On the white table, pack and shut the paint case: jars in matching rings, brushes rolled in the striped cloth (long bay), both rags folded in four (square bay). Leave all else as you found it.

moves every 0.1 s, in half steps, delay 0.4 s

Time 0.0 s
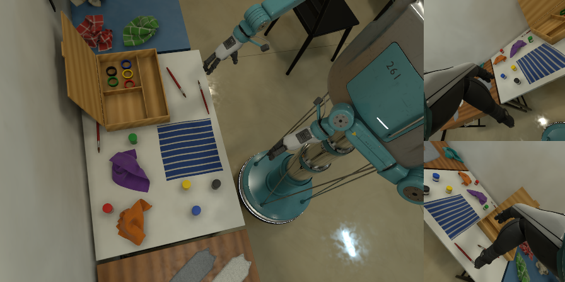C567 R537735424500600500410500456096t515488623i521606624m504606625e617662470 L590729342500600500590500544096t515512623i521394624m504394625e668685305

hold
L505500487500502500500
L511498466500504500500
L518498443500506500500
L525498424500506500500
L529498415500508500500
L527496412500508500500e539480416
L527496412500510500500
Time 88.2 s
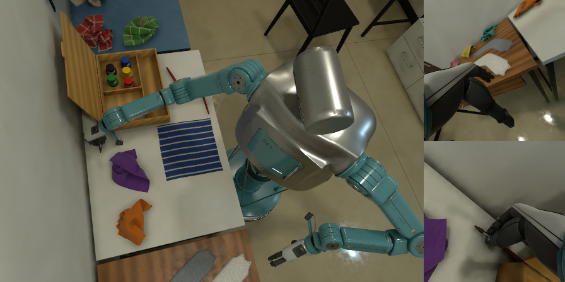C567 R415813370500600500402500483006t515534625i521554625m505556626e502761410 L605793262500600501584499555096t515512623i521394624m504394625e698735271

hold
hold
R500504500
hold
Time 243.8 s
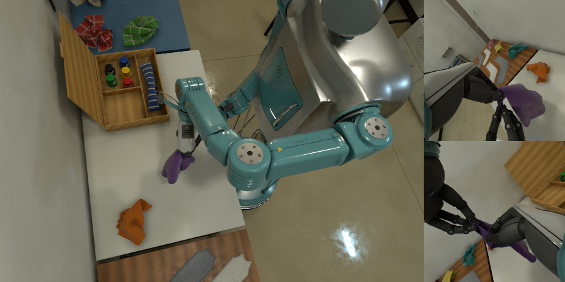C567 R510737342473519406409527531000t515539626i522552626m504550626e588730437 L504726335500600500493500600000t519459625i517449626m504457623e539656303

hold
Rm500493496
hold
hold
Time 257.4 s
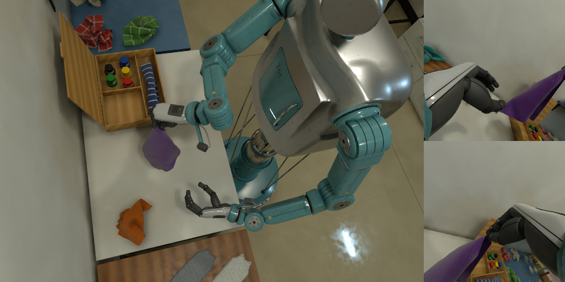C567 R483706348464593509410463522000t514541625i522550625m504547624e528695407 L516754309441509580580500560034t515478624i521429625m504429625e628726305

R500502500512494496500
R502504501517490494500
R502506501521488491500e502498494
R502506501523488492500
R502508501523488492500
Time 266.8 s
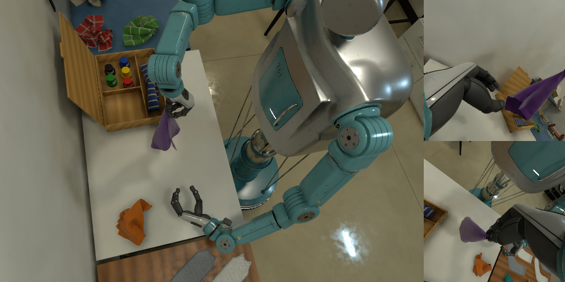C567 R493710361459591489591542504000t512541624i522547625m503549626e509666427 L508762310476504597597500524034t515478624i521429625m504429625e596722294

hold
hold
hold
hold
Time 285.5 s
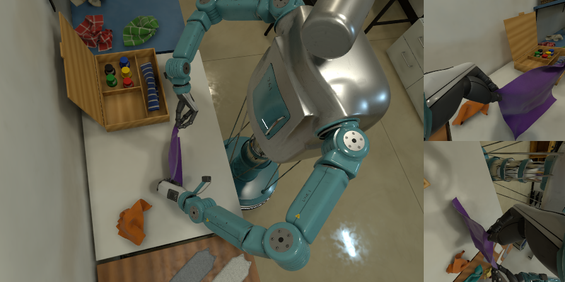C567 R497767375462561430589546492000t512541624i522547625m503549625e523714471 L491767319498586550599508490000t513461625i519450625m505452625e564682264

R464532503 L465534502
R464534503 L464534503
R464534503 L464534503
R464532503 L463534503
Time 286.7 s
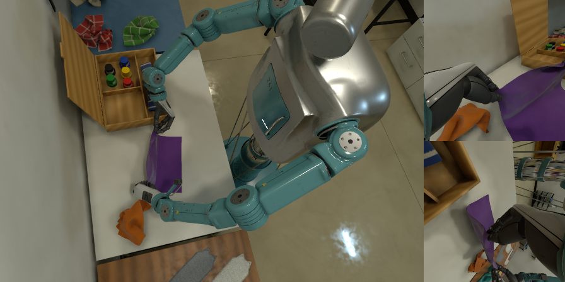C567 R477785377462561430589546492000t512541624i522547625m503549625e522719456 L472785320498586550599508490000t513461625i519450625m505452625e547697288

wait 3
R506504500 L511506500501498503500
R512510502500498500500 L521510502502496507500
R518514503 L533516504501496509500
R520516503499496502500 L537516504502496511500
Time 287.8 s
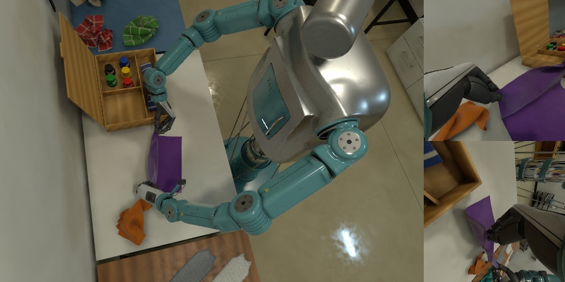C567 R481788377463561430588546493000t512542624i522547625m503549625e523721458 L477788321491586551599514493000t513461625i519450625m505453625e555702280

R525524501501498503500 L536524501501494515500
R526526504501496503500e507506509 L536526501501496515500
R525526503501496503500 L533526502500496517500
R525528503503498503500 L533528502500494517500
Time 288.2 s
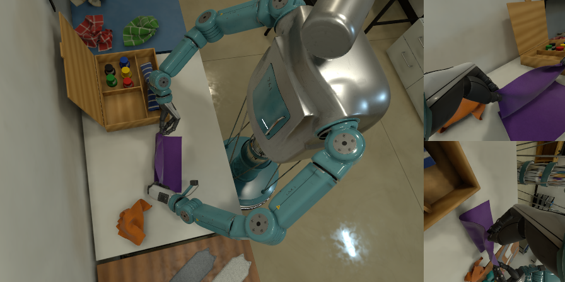C567 R485792378463560429588547494000t512542624i522547625m503549625e526723459 L484792321483584551597522496000t513461626i519450625m505453625e569715274

R527528502 L532530500501494515500
R527530502501498503500 L532530500501496513500e544538525
R523532500501498503500 L530532501501498513500
R523532500501498503500 L529532503500498511500
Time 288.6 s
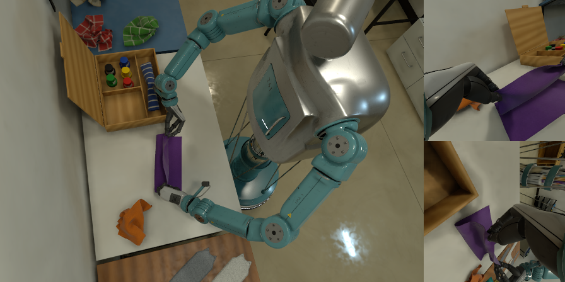C567 R491798378463560429587549497000t512542624i522547625m503549625e527725460 L492798322470582550594534500000t513461626i519450625m505453625e583727276

R519526501 L523526502499498508500
R515520501502500501500 L516518502500498506500
L508510501
hold
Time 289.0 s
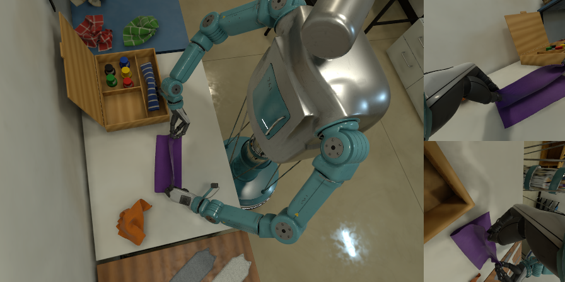C567 R496804378463560429586551498000t512542624i522547625m503549625e530727460 L498804321463578550591542502000t513461626i519451625m505453625e591733281

hold
R500500500
hold
hold
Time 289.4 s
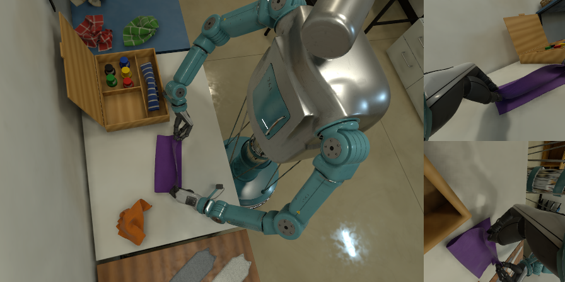C567 R498807379463561430586551499000t512542624i522547625m503549625e531728460 L500807322459577549589545503000t513461626i519451625m505453625e593735283

R506506500500500504500 L504508500500500504500
R513512501502502505500 L511516500500500506500
R516514502502504505500 L515520499499502508500
R515514501502504505500 L515518499499502508500
R510510502500502504500
hold
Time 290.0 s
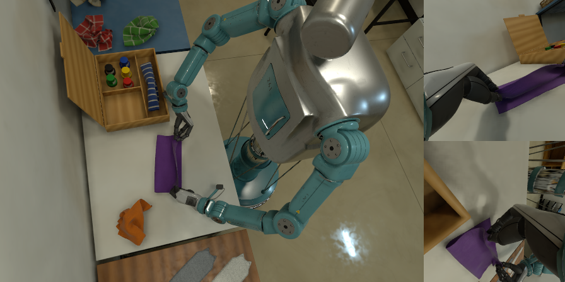C567 R499808379461561431585553499000t512542624i522547625m503549625e532729460 L501809322458576549588547503000t513461626i519451625m505453625e593736285

L500500500
hold
hold
hold
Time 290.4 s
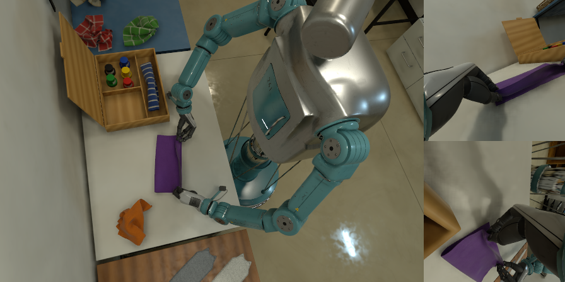C567 R501810379458560432583555498000t512542624i522547625m503549625e533730461 L503811322456575549586550502000t513461626i519451625m505453625e593737286

Lt504476490
Rt504514495i498494497m501498498 Lt504483493i501509496m499501498
Rt503500498i499508501m501507499 Lt503498498i502493501m499491500
Rt503490500i500514501m501512500 Lt502508499i502487501m499488501
Rt504488500i500517501m500513500 Lt502510499i501484501m500484500
Rt504488500i500515499m500510500 Lt501511500i501487499
Rt501495500i500507499m500505500 Lt500505500i500495499m500494500
Rm500501500
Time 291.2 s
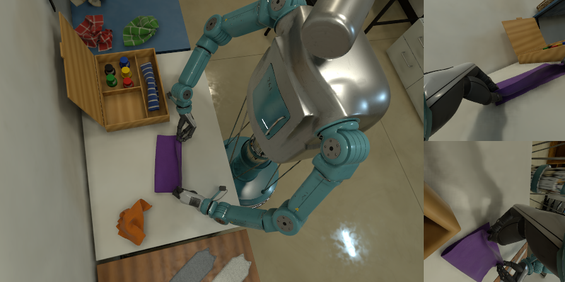C567 R501810379459560432583555498000t512539624i521552626m504555625e533730461 L503811322456575549586550502000t514461624i521446626m504446625e593737286

Ri500499500
hold
Ri500499500
hold
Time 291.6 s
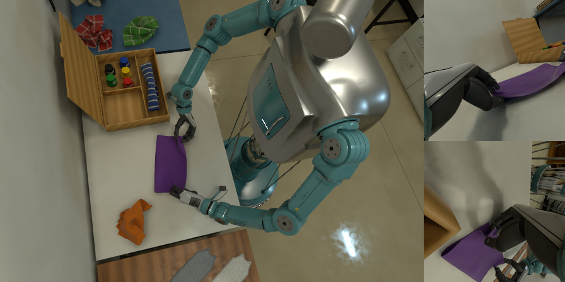C567 R501810379459560432583555498019t515530624i521564625m504564625e533730461 L503811322456575549586550502020t515471624i521435625m504436625e593737286

hold
R511498511 L516498493
R523494524501500498500 L531494486
R530484529503506497500 L540486479501498498500
R529474524507512494500 L541478477502498494500
R522466515508518490500 L533472476502500490500
R515464506511524487500 L523468479501500487500
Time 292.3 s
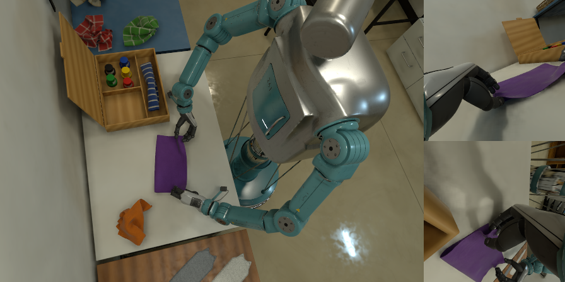C567 R504809382459561432584554497019t515530624i521563625m504564625e534729464 L507810320456575549587550502020t515471624i521435625m504435625e596737284

R506460496514530486500 L517464479501500487500
R502458490515530484500 L516464480501500487500
R498464484513530483500 L512470481501500487500
R495470481510530485500 L508476484500502489500
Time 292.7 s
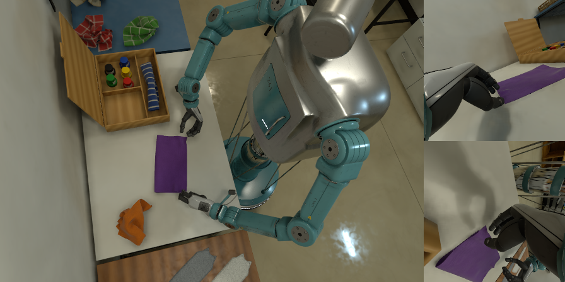C567 R508803385455567441586550490019t515530624i521563625m504564625e535726471 L513805316460577549589545503020t515471624i521435625m504435625e604732276

R493478480506530483500 L505480487501502492500
R490482481505530481500 L502484490500500494500
R489484479505530481500 L502486490500500494500
R489484479505530482500 L502486490500500494500
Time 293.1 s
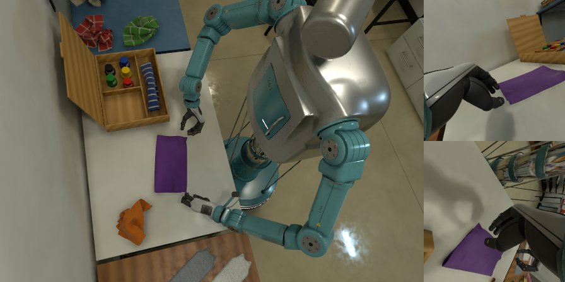C567 R508795383451578460587541473019t515530624i521563625m504564625e532725469 L516798311468581549593536502020t515471624i521435625m504435625e607726269

R488486476505532482500 L502486490500500494500
R486486475505532482500 L501486492500500494500
R485486473505530482500 L500486489500500494500
R485486473505530482500 L500488489500500494500
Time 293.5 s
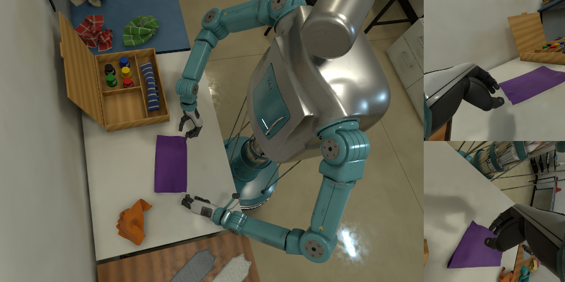C567 R506793379455584472585531458019t515530624i521563625m504564625e530726464 L517795309471582549595532503020t515471624i521435625m504435625e607722266

R485488473505530482500 L499488491500500494500
R484490475505530482500 L498488493501500492500
R484490475505530482500 L498490493501500492500
R484492475505530482500 L497490490500500494500
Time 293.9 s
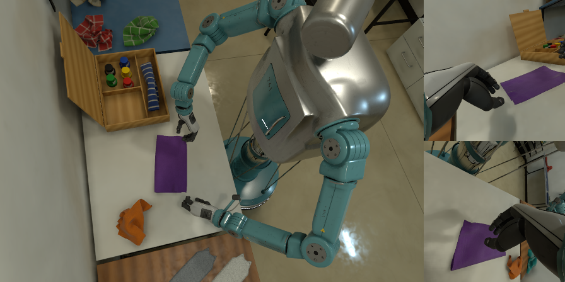C567 R503790374462591486575522438019t515530624i521563625m504564625e528726457 L517792307475583549596527503020t515471624i521435625m504436625e606718263

R484494475505530482500 L499490491500500496500
R483496472502532484500 L499488491500500496500
R484498470499532487500 L499490491
R482500469496532488500e496498477 L497492492501500498500
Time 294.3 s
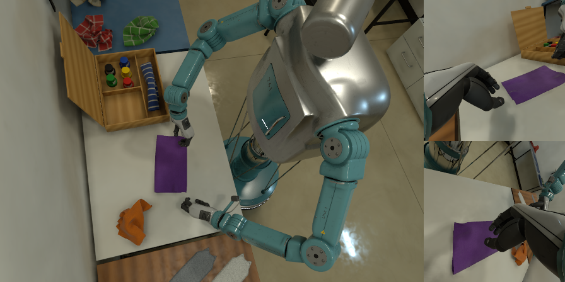C567 R500788369471596495564516425019t515530624i521563625m504564625e527726450 L517790306479584550597522503020t515471624i521435625m504436625e604714260

R481502471496532488500 L497492492501500498500
R481504471497534486500 L498494493
R483508472497534486500 L498494493501500498500
R485510471496532488500 L496494494501500498500
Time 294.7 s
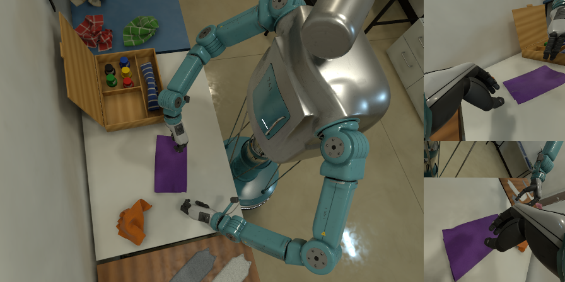C567 R497788363482598501547509412019t515530624i521563625m504564625e526726444 L517788304481585550598520503020t515471624i521435625m504436625e603711258

R485510471496532488500 L496494494
R484508475496532488500 L495496496499500497500
R486506480497526490500 L497496497
R489506483498520493500 L499498497
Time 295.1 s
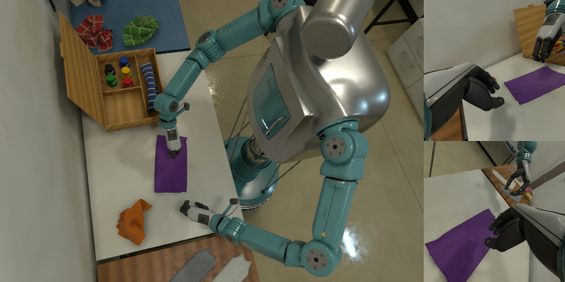C567 R493790357493600501522503402019t515530624i521563625m504564625e526727438 L516787302482585550598519503020t515471624i521435625m504435625e601708257

L499498497
hold
hold
hold
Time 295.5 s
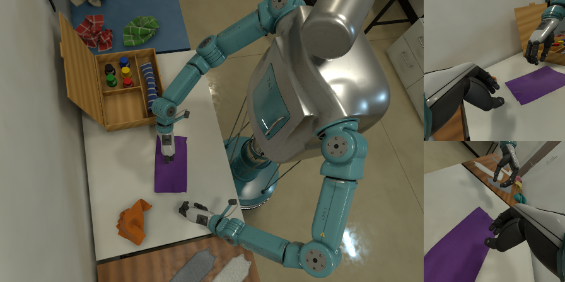C567 R491791353500600501506501400019t515530624i521563625m504564625e527727433 L516786302483585550598518503020t515471624i521435625m504436625e600707256

R498512499500502500500t500494500i500507500m500507500
R495524496t500488500i500512500m500512500
R493536495499502502500t500484500i500516500m500516500
R491544495499504502500
R493548495
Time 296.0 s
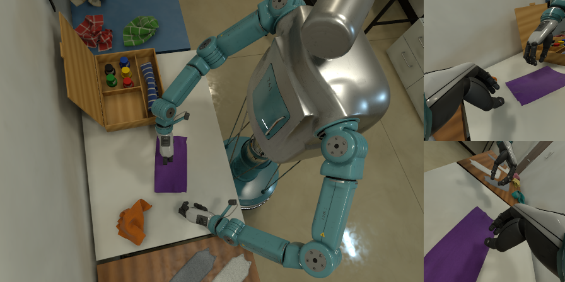C567 R491791352500600500504500400019t515530624i521564625m504564625e527727432 L515786301483585550598518503020t515471624i521435625m504436625e600707256

R491548495500504500500
R493548497
R495546496499502502500
R495538496
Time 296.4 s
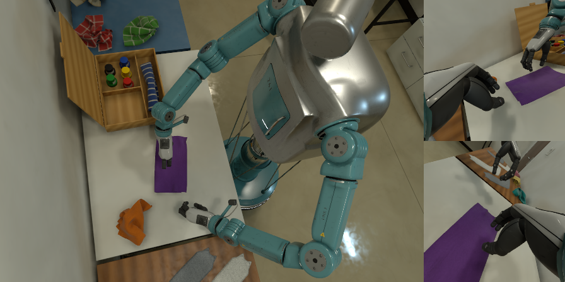C567 R489801351500600500502500400051t515514624i521580625m504580625e529728426 L515786301483585549598518503020t515471624i521435625m504436625e600707256

R496528499
R500514500
R502506501
hold
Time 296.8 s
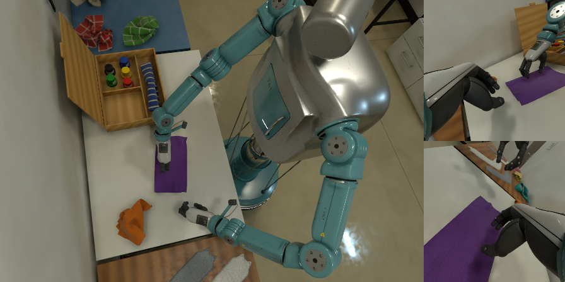C567 R488809351500600500500500400052t515513624i521580625m504580625e530725414 L515786301483585549598518503020t515471624i521435625m504436625e600707256

hold
hold
hold
R502502501
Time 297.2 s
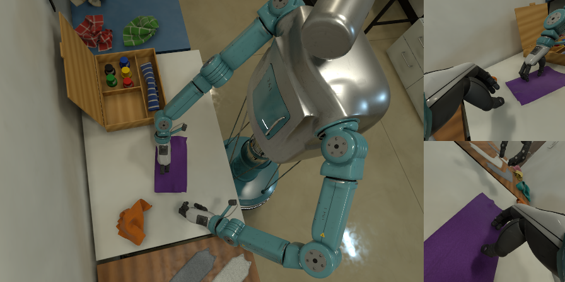C567 R488812351499600500500500400052t515513624i521580625m504580625e530721409 L516786301483585550598518503020t515471624i521435625m504436625e600707256

hold
R502502501
hold
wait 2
Rt500506500i500495500m500495500
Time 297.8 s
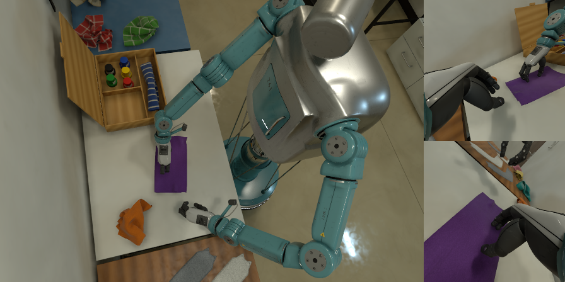C567 R488812351499600500500500400052t515513624i521580625m504580625e531722409 L515786301483585550598518503020t515471624i521435625m504436625e600707256

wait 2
Rt500504500i500495500m500495500
Rt500503500m500495500
Rt500503500i500496500
Rt500503500i500496500m500495500
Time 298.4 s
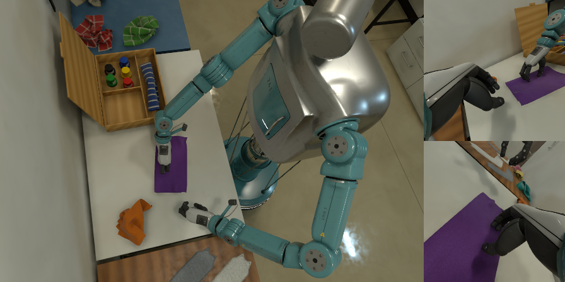C567 R488812351499600500500500400042t515518624i521576625m504576625e531722409 L515786301483585550598518503020t515471624i521435625m504436625e600707256

Rt500504500i500496500m500496500
Ri500496500m500495500
Rt499504500i500496500m500495500
Rt499504500i500496500m500495500
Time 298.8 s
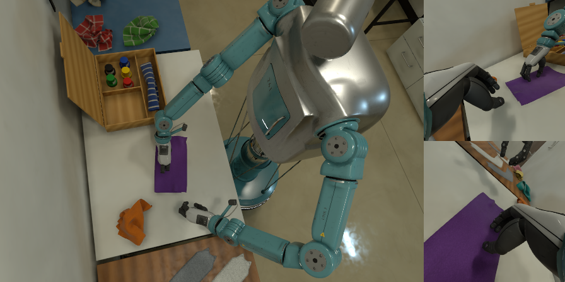C567 R488812351499600500500500400035t516521624i521571625m504571625e531722409 L515786301483585550598518503020t515471624i521435625m504436625e600707256

Rt500504500i500496500m500495500
Rt500504500i500496500m500495500
Rt500504500i500496500m500495500
Rt500504500i500496500m500495500
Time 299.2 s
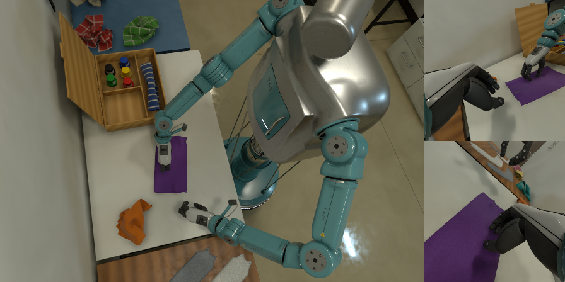C567 R488812351499600500500500400024t515526624i521566625m504564625e531722409 L515786301483585550598518503020t515471624i521435625m504436625e600707256

Rt500504500i500496500m500495500
Rt500504500i500496500m500495500
Rt500504500i500495500m500495500
Rt500504500i500495500m500495500
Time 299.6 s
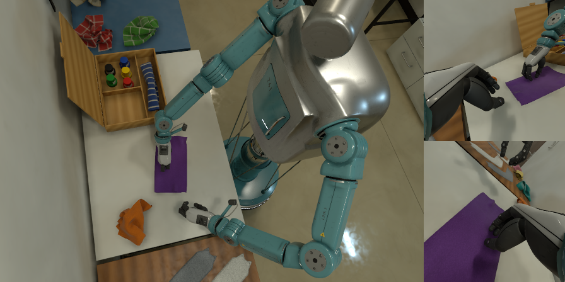C567 R488812351499600500500500400014t515531624i521561625m504558625e531722409 L515786301483585550598518503020t515471624i521435625m504436625e600707256

Rt500504500i500495500m500496500
Rt500504500i500495500
R500502500t500505500i500495500
R502504501t500505500
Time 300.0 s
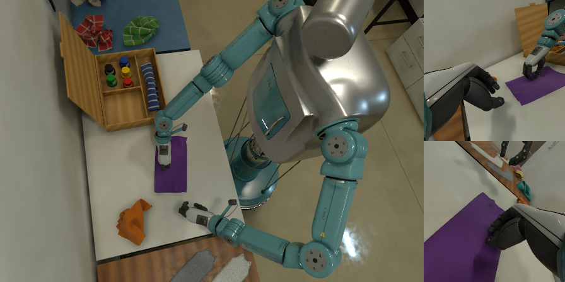C567 R488812351499600500500500400004t515535624i521556625m504552625e531722409 L515786301483585550598518503020t515471624i521435625m504436625e600707256

Rt500505500
Rt500505500i500495499m500496500
Rt500506500
Rt500506500
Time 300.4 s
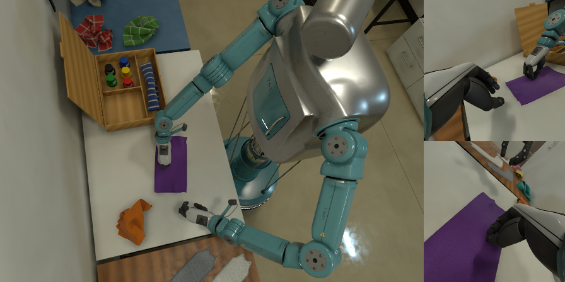C567 R488812351499600500500500400000t515539624i521551626m504551625e531721408 L515786301483585550598518503020t515471624i521435625m504436625e600707256

Rt500507498i499496499
Rt501514495i499490496m500495498
R500500500t502519493i498489495m501494497
R496492500501502498500t501507498i499498499m500504500e497510518
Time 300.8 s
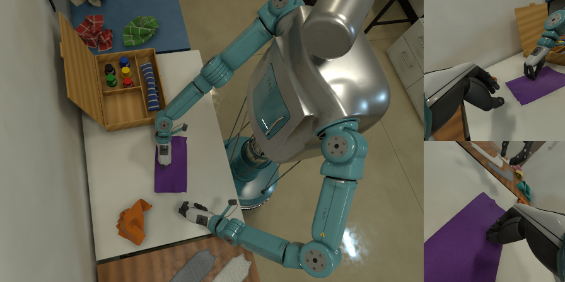C567 R488812351499600500500500400000t515540626i522550625m504548626e531721408 L516786301483585550598518503020t515471624i521435625m504436625e600707256

R494484500t501486501i500516502m500521502
Rt501473500i501525501m499531501
Rt501476500i501524500m500530501
Rt500479498i499516498m500516498
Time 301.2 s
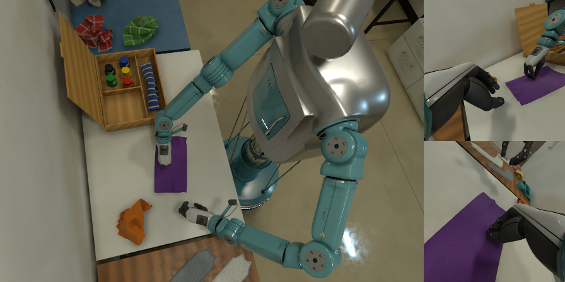C567 R488812350500600500500500400000t514543625i521550626m504548626e531722410 L515786301483585550598518503020t515471624i521435625m504436625e600707256

Rt500490498i499510498m501506498
Rt500494499i499505499
hold
R500498500
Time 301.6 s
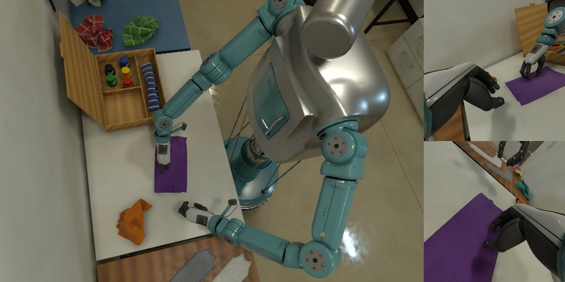C567 R488811351500600500499500400043t515519625i522575626m504579627e530724413 L515786301483585550598518503020t515471624i521435625m504436625e600707256

Re497508514 L500498500
Re496522526 Le498500495
Re494534538 Le501504492
R500498500e490542543 Le506510490
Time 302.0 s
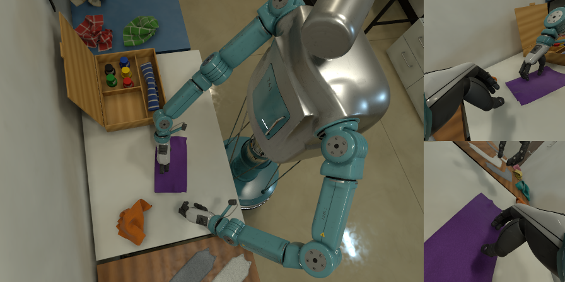C567 R488810351500600500499500400052t515513624i521580625m504580625e530724413 L515786301483585550598518503020t515471624i521435625m504436625e600707256

Re487544544 Le509514488
Re488538536 Le504510489
Re490538537 Le502510488
Re490540537 Le502510488
